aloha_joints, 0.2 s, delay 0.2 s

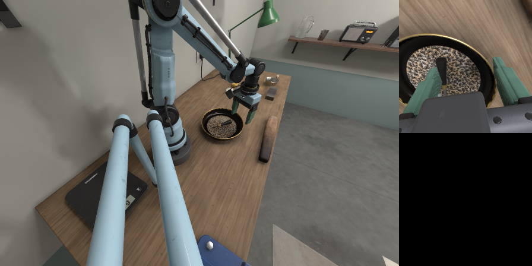R joints -9 10 130 0 90 -10, 329 55 81, 0 0 -100, 33 -94 0, 77. Camera 21 -362 468, 18 67 -72, 97 -26 0
[-0.162, 0.172, 2.272, 0.004, 1.573, -0.177, 0.81]

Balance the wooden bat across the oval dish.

[0.017, 0.405, 2.170, 0.001, 1.570, -0.673, 0.81]
